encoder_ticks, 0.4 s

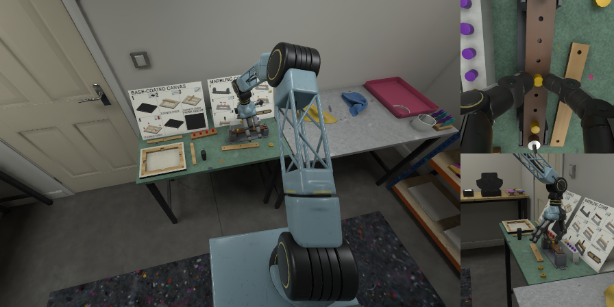R joints 8 61 15 74 -30 54 -166, 850 -39 95, -8 -18 -98, -99 -9 10, 9, tips 0 -16 176, 30 110 168, 0 16 178, -30 110 168. Torso joints 608. Camera 14 193 955, 60 -8 -80, -14 -99 0
2138,2747,2218,2894,1711,2661,155,9,0,-16,176,30,110,168,0,16,178,-30,110,168,608

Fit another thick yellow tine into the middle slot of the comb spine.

2138,2748,2218,2895,1711,2660,156,11,0,-17,176,30,110,168,0,17,178,-30,110,168,608
